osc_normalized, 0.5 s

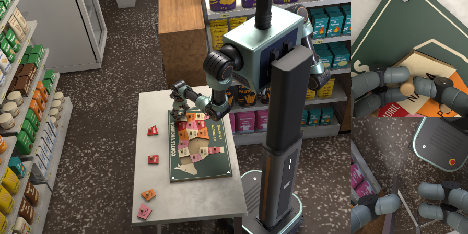R 218 -237 898, -4 4 -100, -51 86 6, 18, tips 0 -18 129, 12 17 131, -12 17 130. L 473 186 855, 11 1 -99, -5 -100 -2, 2, tips 0 11 130, 12 -8 131, -12 -8 131. Base. Camera -803 1048 2375, 60 -39 -70, -64 -76 -12

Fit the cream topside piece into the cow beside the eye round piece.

[0.000, 0.000, 0.000, 0.000, 0.000, 0.000, 0.71, 0.000, 0.000, 0.000, 0.000, 0.000, 0.000, 0.000, 0.000, 0.000, -0.015, 0.000, -0.029, -0.011, 0.051, 0.000, 1.00, 0.000, 0.000, 0.000, 0.000, 0.000, 0.000, 0.000, 0.000, 0.000, 0.000, 0.000, 0.000]
